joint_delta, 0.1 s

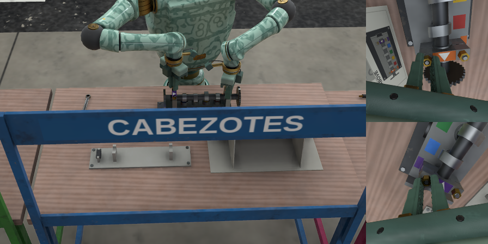R joints 103 53 -98 128 -121 104 -70, 374 -204 145, -1 0 -100, 92 38 -1, 14. L joints 104 6 -101 79 -110 97 94, 491 -18 144, 0 0 -100, -78 63 0, 12. Torso joints 331. Base. Camera 1720 -678 1359, -66 25 -70, 35 94 1

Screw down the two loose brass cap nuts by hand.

R465496539494476532785496 L514497481501527475210497 B500500500
